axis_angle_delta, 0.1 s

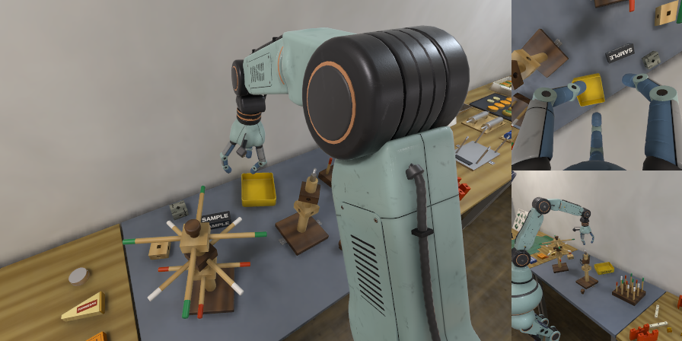R 515 -53 280, 4 6 -100, 92 40 6, 69, tips 0 -27 147, 44 25 147, -43 25 147. Base. Head -29 42. Camera 46 170 730, 65 -35 -67, -48 -88 0

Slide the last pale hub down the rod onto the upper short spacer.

position: 2.5 3.8 -2.5; rotation: 0.04 0.08 -1.00 5.5; gripper: 6.9; index: 0.0 0.0 0.0; middle: 0.0 0.0 0.0
head: 0.2 0.0
